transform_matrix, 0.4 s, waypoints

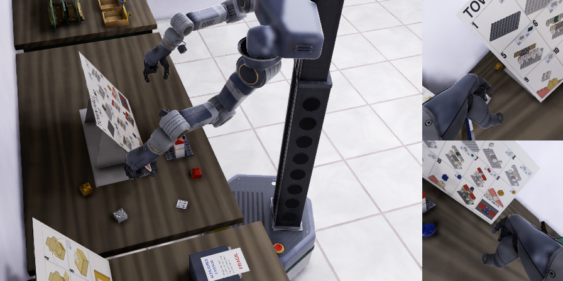R 443 -161 103, 0 0 -100, 94 34 0, 35, tips 15 12 125, 15 81 125, 6 44 74, -9 40 66, -21 39 59. L 427 348 105, -1 0 -100, -99 -16 1, 34, tips 15 -13 124, 15 -80 125, 6 -43 74, -10 -40 66, -21 -39 60. Base. Camera 178 1380 1243, 2 -72 -69, -100 -4 1
right matrix: -0.343 0.939 0.000 0.443 0.939 0.343 0.002 -0.161 0.002 0.001 -1.000 0.103; gripper: 0.035; thumb: 0.015 0.012 0.125; index: 0.015 0.081 0.125; middle: 0.006 0.044 0.074; ring: -0.009 0.040 0.066; little: -0.021 0.039 0.059
left matrix: 0.164 -0.986 -0.008 0.427 -0.986 -0.164 -0.002 0.348 0.000 0.008 -1.000 0.105; gripper: 0.034; thumb: 0.015 -0.013 0.124; index: 0.015 -0.080 0.125; middle: 0.006 -0.043 0.074; ring: -0.010 -0.040 0.066; little: -0.021 -0.039 0.060
base: 0.000 0.000 0.000

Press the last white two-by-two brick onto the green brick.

right matrix: -0.343 0.939 -0.002 0.443 0.939 0.343 0.002 -0.161 0.002 -0.001 -1.000 0.103; middle: 0.006 0.044 0.075; ring: -0.010 0.040 0.065
left matrix: -0.281 -0.960 0.004 0.454 -0.960 0.281 0.001 0.388 -0.002 -0.003 -1.000 0.092
